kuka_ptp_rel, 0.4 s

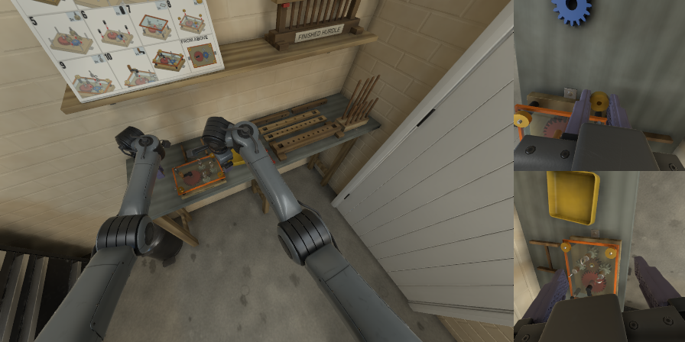R joints 62 -24 -16 43 -51 -87 135, 645 139 180, 30 15 -94, -76 -56 -33, 94. L joints 57 12 -3 39 57 -100 51, 648 428 75, 0 0 -100, 90 44 0, 26. Torso joints 667. Base. Head 0 56. Camera 231 0 708, 56 0 -83, 0 -100 0

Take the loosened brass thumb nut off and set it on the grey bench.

R: PTP_REL {A1 0.04, A2 -0.02, A3 -0.03, A4 -0.06, A5 0.05, A6 0.05, A7 -0.02}
L: PTP_REL {A1 -5.64, A2 -0.48, A3 6.97, A4 4.55, A5 -20.75, A6 3.57, A7 -26.57}
L: GRIP(15.0)
